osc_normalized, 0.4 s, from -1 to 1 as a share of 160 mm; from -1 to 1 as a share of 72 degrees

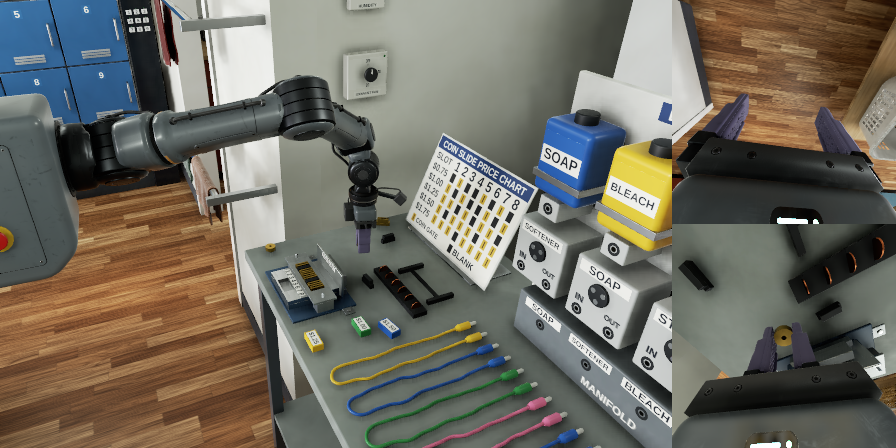R 98 -753 68, 0 -1 -100, -97 26 0, 24. L 579 58 34, 0 0 -100, 0 100 0, 94. Base. Camera -916 -289 786, 80 -31 -51, -37 -93 -1

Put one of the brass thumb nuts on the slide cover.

[-0.322, 0.397, 0.141, -0.002, 0.003, 0.170, 1.00, 0.000, 0.000, 0.000, 0.000, 0.000, 0.000, -1.00, 0.000, 0.000, 0.000]
